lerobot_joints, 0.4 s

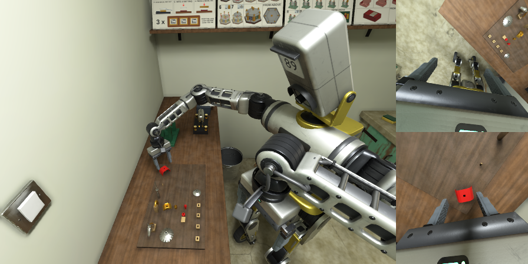R joints 85 65 -109 73 -74 68 -100, 450 -431 73, -4 17 -98, 97 23 0, 66. L joints 119 40 -91 107 117 -100 69, 379 140 378, 0 0 -100, 0 -100 0, 110. Torso joints 477. Base. Camera 596 275 809, -36 -71 -61, -88 47 -3
{"right_j1.pos": 84.7, "right_j2.pos": 64.6, "right_j3.pos": -108.9, "right_j4.pos": 73.0, "right_j5.pos": -74.0, "right_j6.pos": 68.3, "right_j7.pos": -100.1, "right_grip.pos": 60, "left_j1.pos": 118.9, "left_j2.pos": 39.7, "left_j3.pos": -91.0, "left_j4.pos": 106.6, "left_j5.pos": 116.6, "left_j6.pos": -100.1, "left_j7.pos": 69.2, "left_grip.pos": 100, "t1.pos": 477.5, "forward.pos": 0.0, "left.pos": 0.0, "turn_left.pos": 0.0}

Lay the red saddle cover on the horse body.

{"right_j1.pos": 83.6, "right_j2.pos": 62.8, "right_j3.pos": -108.7, "right_j4.pos": 71.2, "right_j5.pos": -73.6, "right_j6.pos": 67.7, "right_j7.pos": -100.7, "right_grip.pos": 60, "left_j1.pos": 118.9, "left_j2.pos": 39.7, "left_j3.pos": -91.0, "left_j4.pos": 106.6, "left_j5.pos": 116.6, "left_j6.pos": -100.1, "left_j7.pos": 69.1, "left_grip.pos": 100, "t1.pos": 477.4, "forward.pos": 0.0, "left.pos": 0.0, "turn_left.pos": 0.0}
